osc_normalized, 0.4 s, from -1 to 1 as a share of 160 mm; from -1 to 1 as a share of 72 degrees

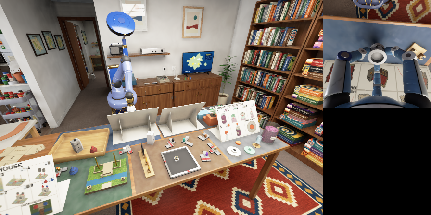R 395 95 65, 0 -1 -100, 46 89 0, 38, tips 0 -27 147, 24 14 147, -23 13 146. Base. Camera 1598 16 801, -84 28 -47, 32 95 -2

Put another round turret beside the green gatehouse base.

[-0.123, -0.166, 0.463, 0.000, 0.000, 0.000, 0.67, 0.000, 0.014, -0.009, -0.020, -0.015, -0.015, 0.029, -0.010, -0.012, 0.000, 0.000, 0.000]
